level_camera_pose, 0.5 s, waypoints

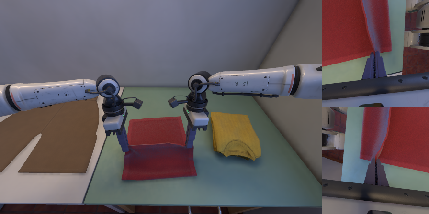R 115 467 254, -3 96 -29, -7 29 96, 3. L -142 471 239, 8 95 -29, 7 -30 -95, 3. Base. Head 3 45. Camera 1360, 0 71 71, 100 0 0
R529617313497596471493529596003 L465618310508595471507470405003 B500500500 E500500

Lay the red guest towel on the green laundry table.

R528627321500593464493536593000 L464627317507593464508463407000
